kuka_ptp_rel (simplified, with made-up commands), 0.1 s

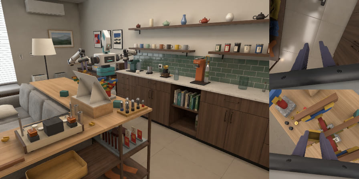R joints 99 108 -65 114 -91 98 60, 335 -561 293, 43 -17 -89, -76 -60 -26, 33. L joints 111 38 -88 114 -69 97 -81, 370 130 239, 0 0 -100, -36 93 0, 32. Torso joints 409. Base. Camera 2192 -1718 661, -64 72 -28, 75 66 0

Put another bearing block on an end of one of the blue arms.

R: PTP_REL {A1 -1.33, A2 -5.23, A3 0.60, A4 -0.22, A5 -1.67, A6 1.20, A7 1.42}
R: GRIP(21.0)
